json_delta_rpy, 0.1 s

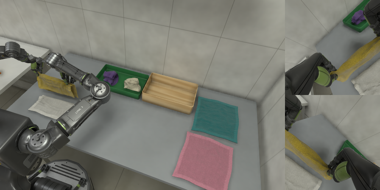R 467 -36 162, -17 -1 -98, 98 9 -17, 2, tips 15 29 125, 21 47 124, 2 47 125, -13 47 121, -28 49 109. L 469 170 163, -18 2 -98, -98 11 18, 0, tips 16 -33 124, 21 -48 125, 3 -45 124, -13 -47 122, -28 -49 109. Base. Camera -194 -692 972, 64 18 -74, 31 -95 3

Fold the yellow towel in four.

{"right": {"position": {"x": -1.6, "y": 0.0, "z": -7.3}, "rotation": {"roll": 0.0, "pitch": 1.2, "yaw": 0.0}, "grip": 0.00}, "left": {"position": {"x": -1.0, "y": -0.3, "z": -7.5}, "rotation": {"roll": 0.2, "pitch": 1.3, "yaw": 0.0}}}
